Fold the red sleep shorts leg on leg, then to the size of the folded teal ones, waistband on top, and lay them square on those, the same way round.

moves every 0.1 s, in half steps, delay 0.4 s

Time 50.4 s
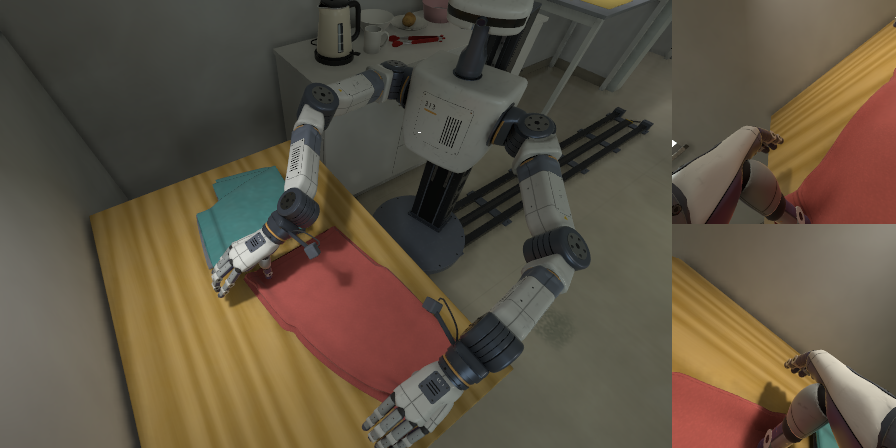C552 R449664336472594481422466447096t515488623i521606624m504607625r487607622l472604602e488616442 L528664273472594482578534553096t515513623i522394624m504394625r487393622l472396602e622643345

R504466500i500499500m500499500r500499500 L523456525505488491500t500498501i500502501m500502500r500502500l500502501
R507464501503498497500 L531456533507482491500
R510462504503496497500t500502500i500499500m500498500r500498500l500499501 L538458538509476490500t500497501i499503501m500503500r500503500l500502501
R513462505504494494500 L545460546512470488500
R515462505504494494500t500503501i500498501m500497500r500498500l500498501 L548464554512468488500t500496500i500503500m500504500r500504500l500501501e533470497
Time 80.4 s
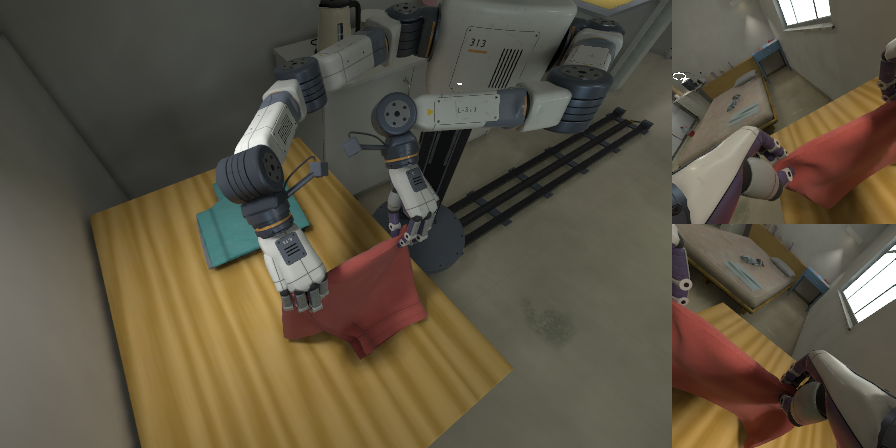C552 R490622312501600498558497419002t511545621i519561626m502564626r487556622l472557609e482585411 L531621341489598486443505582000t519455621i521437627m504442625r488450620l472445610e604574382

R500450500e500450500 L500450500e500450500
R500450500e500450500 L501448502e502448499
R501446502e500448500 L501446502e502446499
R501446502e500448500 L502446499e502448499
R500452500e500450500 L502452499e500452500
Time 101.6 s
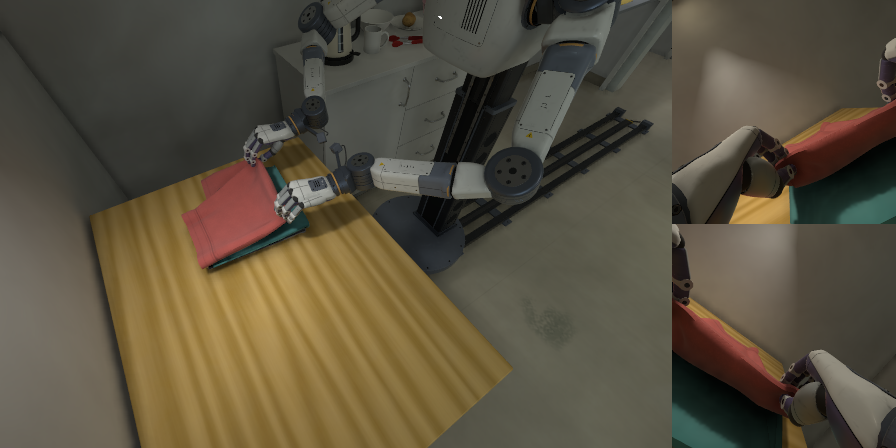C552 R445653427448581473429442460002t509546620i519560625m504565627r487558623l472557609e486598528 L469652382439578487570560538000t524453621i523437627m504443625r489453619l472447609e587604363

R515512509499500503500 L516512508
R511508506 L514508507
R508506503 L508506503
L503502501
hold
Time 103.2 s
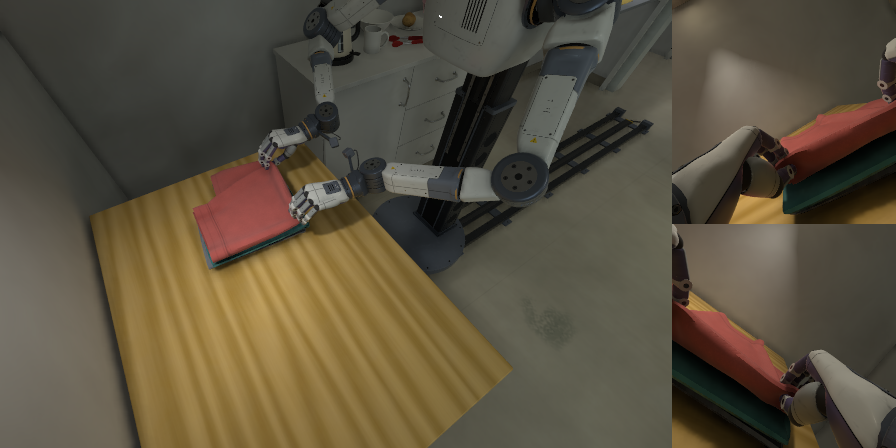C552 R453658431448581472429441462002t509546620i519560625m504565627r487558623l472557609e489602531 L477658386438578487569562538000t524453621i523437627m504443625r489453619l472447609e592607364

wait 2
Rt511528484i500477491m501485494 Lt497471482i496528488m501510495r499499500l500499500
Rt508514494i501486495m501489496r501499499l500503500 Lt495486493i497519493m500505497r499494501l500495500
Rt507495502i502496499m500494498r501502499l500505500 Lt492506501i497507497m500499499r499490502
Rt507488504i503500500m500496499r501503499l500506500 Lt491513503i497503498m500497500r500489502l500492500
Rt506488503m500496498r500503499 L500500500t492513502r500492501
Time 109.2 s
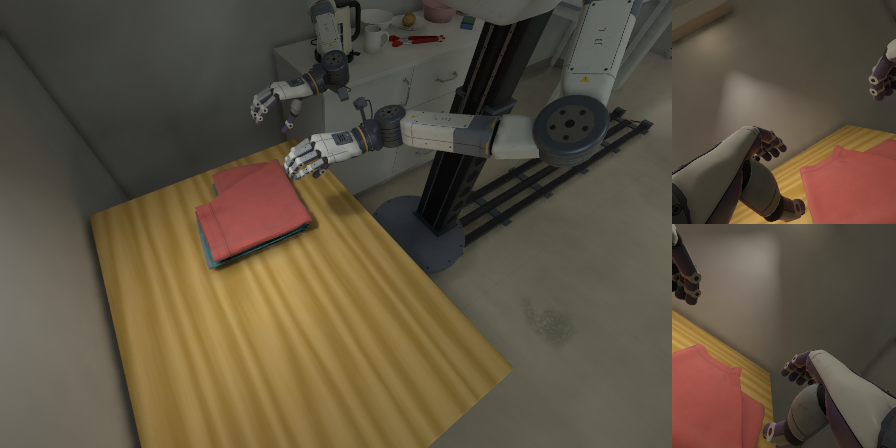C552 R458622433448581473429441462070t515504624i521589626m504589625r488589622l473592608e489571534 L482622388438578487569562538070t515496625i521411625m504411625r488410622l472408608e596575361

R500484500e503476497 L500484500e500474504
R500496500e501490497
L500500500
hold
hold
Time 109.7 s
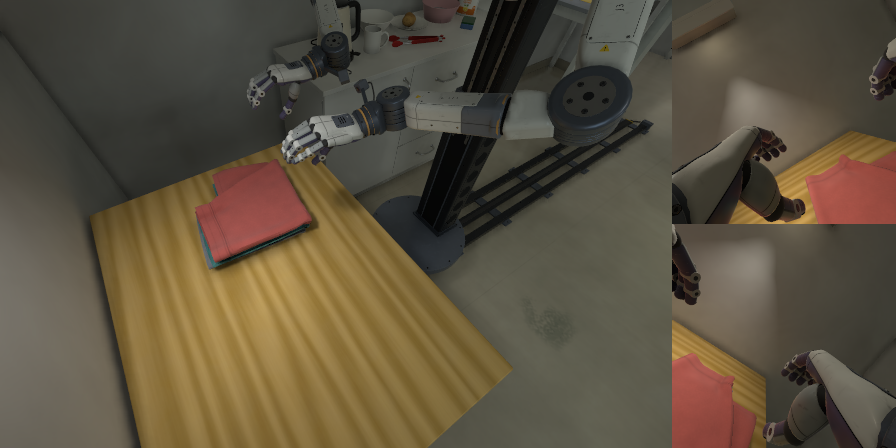C552 R458612433447581473429441462070t515504624i521589626m504589625r488589622l473592608e489560534 L482612388438577487569562538070t515496625i521411625m504411625r488410622l472408608e596565361

R500498500
hold
hold
hold
hold
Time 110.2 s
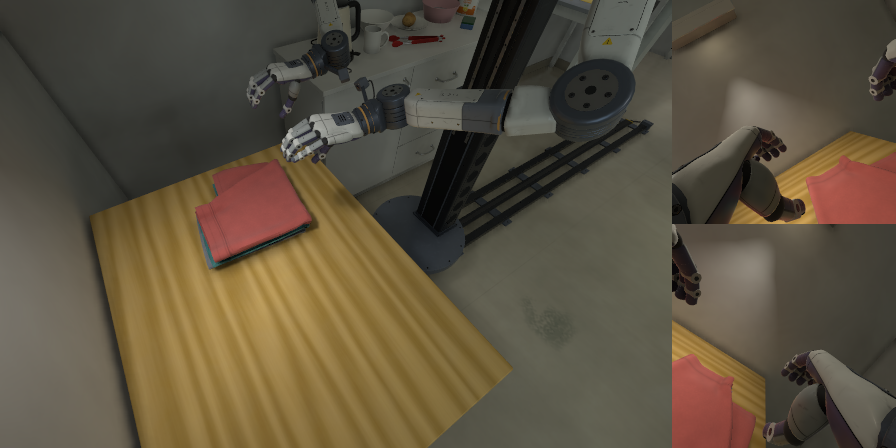C552 R458612433448581473429441462070t515504624i521589626m504589625r488589622l473592608e489559533 L482611388438578487569562538070t515496625i521411625m504411625r488410622l472408608e596563361

hold
hold
hold
hold
hold
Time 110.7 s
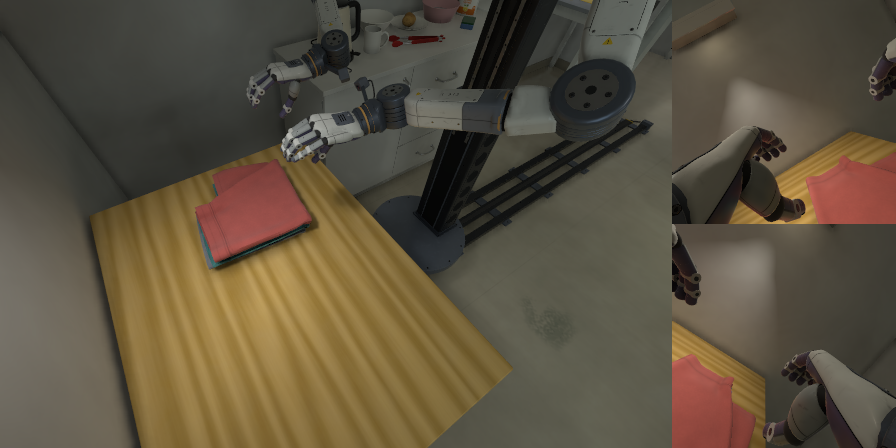C552 R458611433448581473429441462070t515504624i521589626m504589625r488589622l473592608e489559533 L482611388438578487569562538070t515496625i521411625m504411625r488410622l472408608e596563361

hold
hold
hold
hold
hold
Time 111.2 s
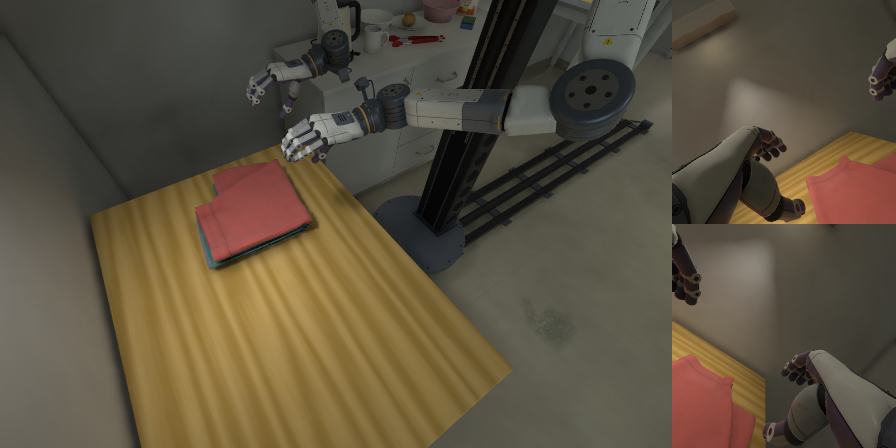C552 R458611433447581473429441462070t515504624i521589626m504589625r488589622l473592608e489559533 L482611388438578487569562538070t515496625i521411625m504411625r488410622l472408608e596563361

done
